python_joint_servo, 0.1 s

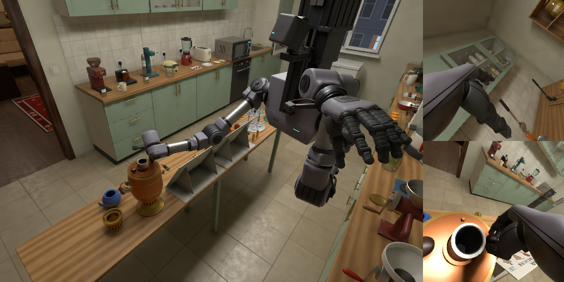R joints 49 6 47 -32 -105 101, 595 -433 330, 1 0 -100, -38 -93 -1, 18, tips 14 31 124, 22 65 125, 5 64 125, -11 40 60, -27 38 54. L joints 72 17 118 137 110 164, 511 433 867, 27 67 -69, -50 -51 -70, 96, tips 15 12 123, 26 -105 124, 5 -106 125, -16 -106 122, -40 -102 103. Torso joints 609. Base. Camera 923 541 1117, -50 -67 -55, -81 58 4
right.servo_j([0.851, 0.102, 0.819, -0.562, -1.837, 1.768])
right.gripper.move(0.018)
right.move_thumb(0.014, 0.031, 0.124)
right.move_index(0.022, 0.065, 0.125)
right.move_middle(0.005, 0.064, 0.125)
right.move_ring(-0.011, 0.040, 0.060)
right.move_little(-0.027, 0.038, 0.054)
left.servo_j([1.263, 0.300, 2.065, 2.384, 1.911, 2.870])
left.gripper.move(0.096)
left.move_thumb(0.015, 0.012, 0.123)
left.move_index(0.026, -0.105, 0.124)
left.move_middle(0.005, -0.106, 0.125)
left.move_ring(-0.016, -0.106, 0.122)
left.move_little(-0.040, -0.102, 0.103)
torso.move(0.609)
base.move(0.000, 0.000, 0.000)

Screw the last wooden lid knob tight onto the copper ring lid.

right.servo_j([0.962, 0.105, 0.612, -0.518, -1.877, 1.993])
right.gripper.move(0.003)
right.move_thumb(0.016, 0.044, 0.121)
right.move_index(0.021, 0.059, 0.124)
right.move_middle(0.005, 0.059, 0.123)
right.move_ring(-0.011, 0.040, 0.059)
right.move_little(-0.027, 0.039, 0.053)
left.servo_j([1.264, 0.300, 2.065, 2.385, 1.914, 2.870])
